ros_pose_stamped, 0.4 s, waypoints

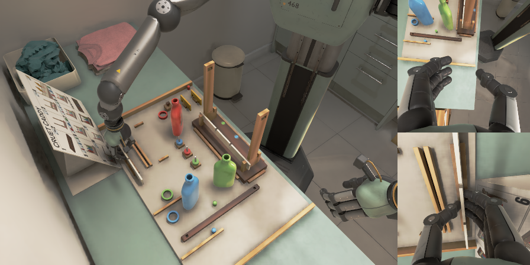R 671 -379 44, 6 -2 -100, 94 -33 6, 2, tips 0 -12 145, 23 7 147, 0 8 147, -23 8 147. L 544 298 310, -18 -51 -84, -95 30 3, 46, tips 0 33 144, 23 -31 146, 0 -31 146, -23 -32 146. Base. Camera 978 204 949, -48 -36 -80, -59 81 -1
right_pose: {position: {x: 0.6705, y: -0.3793, z: 0.0438}, orientation: {x: 0.815, y: 0.578, z: 0.018, w: 0.022}}
right_gripper: {position: 0.0017}
right_thumb: {thumb_x: 0.0000, thumb_y: -0.0118, thumb_z: 0.1454}
right_index: {index_x: 0.0230, index_y: 0.0075, index_z: 0.1473}
right_middle: {middle_x: 0.0000, middle_y: 0.0075, middle_z: 0.1474}
right_ring: {ring_x: -0.0230, ring_y: 0.0077, ring_z: 0.1472}
left_pose: {position: {x: 0.5436, y: 0.2976, z: 0.3099}, orientation: {x: 0.569, y: -0.773, z: 0.156, w: 0.233}}
left_gripper: {position: 0.0465}
left_thumb: {thumb_x: 0.0000, thumb_y: 0.0331, thumb_z: 0.1443}
left_index: {index_x: 0.0230, index_y: -0.0313, index_z: 0.1464}
left_middle: {middle_x: 0.0000, middle_y: -0.0311, middle_z: 0.1462}
left_ring: {ring_x: -0.0230, ring_y: -0.0317, ring_z: 0.1465}
base: {forward: 0.0000, left: 0.0000, turn_left: 0.000}

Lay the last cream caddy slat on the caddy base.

right_pose: {position: {x: 0.6700, y: -0.3795, z: 0.0704}, orientation: {x: 0.815, y: 0.578, z: 0.018, w: 0.022}}
right_gripper: {position: 0.0000}
right_thumb: {thumb_x: 0.0000, thumb_y: 0.0167, thumb_z: 0.1277}
right_index: {index_x: 0.0230, index_y: -0.0064, index_z: 0.1396}
right_middle: {middle_x: 0.0000, middle_y: -0.0076, middle_z: 0.1395}
right_ring: {ring_x: -0.0230, ring_y: -0.0088, ring_z: 0.1391}
left_pose: {position: {x: 0.5434, y: 0.2975, z: 0.3099}, orientation: {x: 0.569, y: -0.773, z: 0.156, w: 0.233}}
left_gripper: {position: 0.0471}
left_index: {index_x: 0.0230, index_y: -0.0307, index_z: 0.1464}
left_ring: {ring_x: -0.0230, ring_y: -0.0319, ring_z: 0.1465}
